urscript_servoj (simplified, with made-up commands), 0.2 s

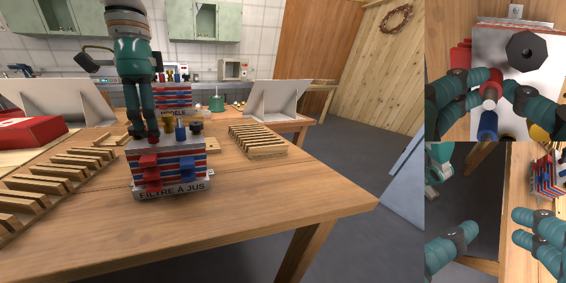R joints 33 49 21 125 -62 111 -172, 296 -224 280, -10 73 -68, 55 61 57, 30, tips 0 -24 145, 12 23 147, -12 23 146. L joints 123 84 -122 124 -76 61 95, 367 277 152, -2 -4 -100, 75 66 -5, 9, tips 0 13 143, 12 -12 145, -12 -15 146. Torso joints 474. Base. Head 28 27. Camera 188 43 257, 79 42 -45, 47 -88 0
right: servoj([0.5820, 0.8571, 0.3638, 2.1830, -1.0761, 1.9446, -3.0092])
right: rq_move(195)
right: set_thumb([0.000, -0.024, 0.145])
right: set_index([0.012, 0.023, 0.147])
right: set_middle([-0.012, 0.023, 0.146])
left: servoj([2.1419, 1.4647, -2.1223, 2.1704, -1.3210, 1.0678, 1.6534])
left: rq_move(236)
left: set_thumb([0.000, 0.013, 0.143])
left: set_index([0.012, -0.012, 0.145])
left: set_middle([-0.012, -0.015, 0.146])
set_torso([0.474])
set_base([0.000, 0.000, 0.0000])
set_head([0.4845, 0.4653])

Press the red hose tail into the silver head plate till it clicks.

right: servoj([0.5833, 0.8584, 0.3655, 2.1841, -1.0741, 1.9442, -3.0079])
right: rq_move(194)
left: servoj([2.1468, 1.4678, -2.1188, 2.1741, -1.3199, 1.0756, 1.6570])
left: rq_move(255)
left: set_thumb([0.000, -0.017, 0.125])
left: set_index([0.012, 0.011, 0.134])
left: set_middle([-0.012, 0.011, 0.133])
set_base([0.000, 0.000, 0.0002])
set_head([0.4826, 0.4626])
